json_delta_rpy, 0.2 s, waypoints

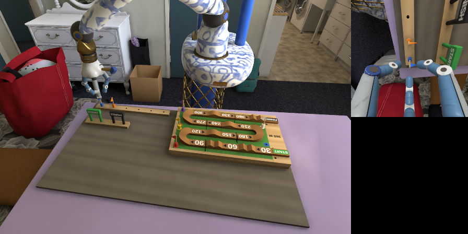R 291 -476 91, -1 0 -100, 80 -60 0, 38, tips 0 -27 147, 24 13 146, -23 13 146. Base. Camera 1018 -97 594, -76 -5 -65, -7 100 0

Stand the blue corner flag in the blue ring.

{"arm": {"position": {"x": 0.0, "y": 0.0, "z": -4.0}, "thumb": {"thumb_x": 0.0, "thumb_y": 0.4, "thumb_z": 0.0}, "index": {"index_x": 0.1, "index_y": 0.0, "index_z": -0.1}, "middle": {"middle_x": -0.1, "middle_y": 0.1, "middle_z": -0.1}}, "base": {"forward": -0.1, "left": 0.2, "turn_left": 0.0}}
